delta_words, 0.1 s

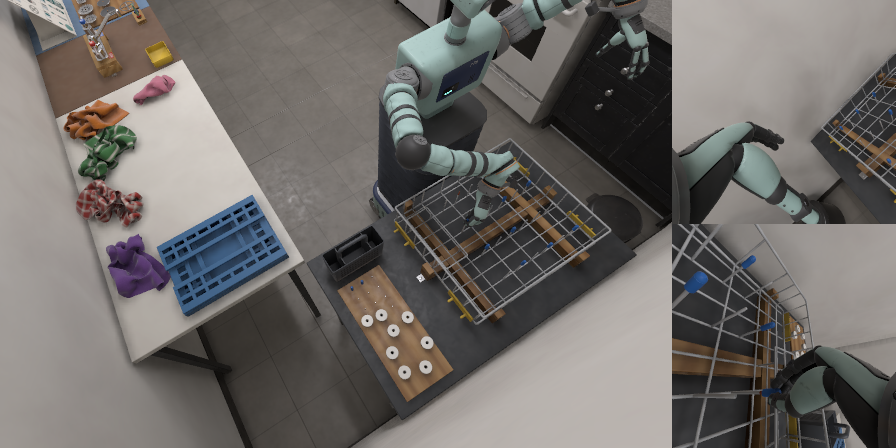R 320 1102 544, -34 94 8, -24 0 -97, 4, tips 13 30 104, 20 47 106, 5 46 105. L 643 735 785, 0 100 0, -52 0 85, 81, tips 13 10 103, 18 -89 104, 3 -90 105. Base. Camera 2101, -9 89 44, 100 10 0

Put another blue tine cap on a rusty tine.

R down 7 tipaway 0 open 1t500499500i500501500m500501500 L right 0 B500500500
